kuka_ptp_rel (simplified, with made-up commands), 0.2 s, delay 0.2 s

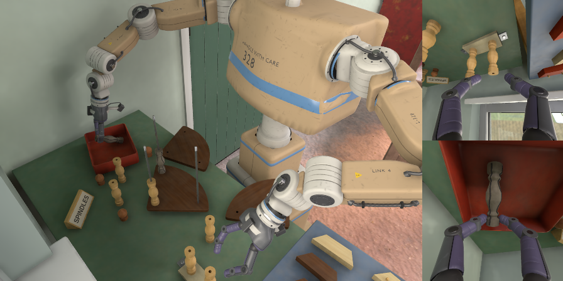R joints 87 30 -114 54 -54 3 37, 550 -367 63, 25 -3 -97, 13 99 0, 18, tips 0 -17 145, 0 18 146. L joints 71 66 -86 117 -42 -34 21, 471 324 143, 63 -14 -77, 22 98 0, 42, tips 0 30 146, 0 -29 147. Torso joints 512. Base. Camera 687 590 802, -42 -62 -66, -83 56 0

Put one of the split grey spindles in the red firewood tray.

R: PTP_REL {A1 -3.13, A2 -4.55, A3 -1.92, A4 -10.06, A5 2.16, A6 4.54, A7 -2.40}
R: GRIP(3.4)
